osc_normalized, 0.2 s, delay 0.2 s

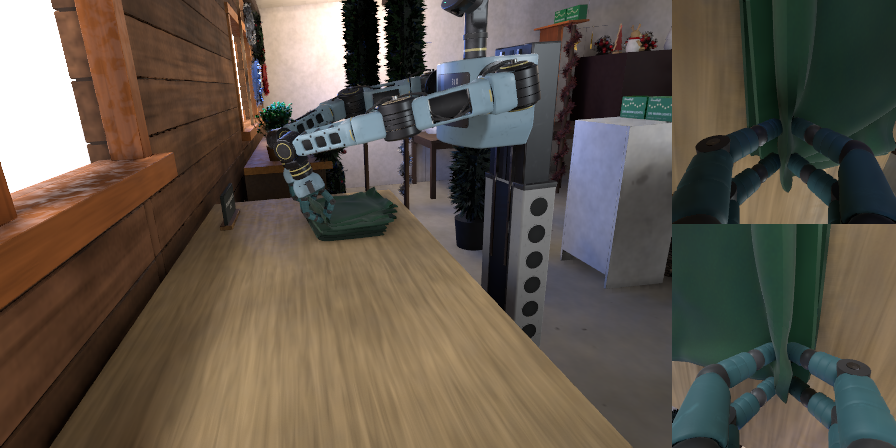R 527 -190 57, -34 -2 -94, 94 6 -34, 2, tips 18 -11 129, 19 8 128, -19 10 128, -19 -11 129. L 514 14 57, -34 -2 -94, -94 -6 34, 3, tips 19 12 129, 19 -8 128, -19 -10 129, -19 10 128. Base. Camera 674 1158 412, -16 -94 -31, -98 19 -6

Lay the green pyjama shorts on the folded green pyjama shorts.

[0.000, 0.000, 0.000, 0.000, 0.000, 0.000, 1.00, 0.000, 0.000, 0.000, 0.000, 0.000, 0.000, 0.000, 0.000, 0.000, 0.000, 0.000, 0.000, 0.002, -0.004, -0.002, 0.000, 0.000, 0.000, 1.00, 0.000, 0.000, 0.000, 0.000, 0.000, 0.000, 0.000, 0.000, 0.000, 0.000, 0.000, 0.000, 0.000, 0.000, 0.000]
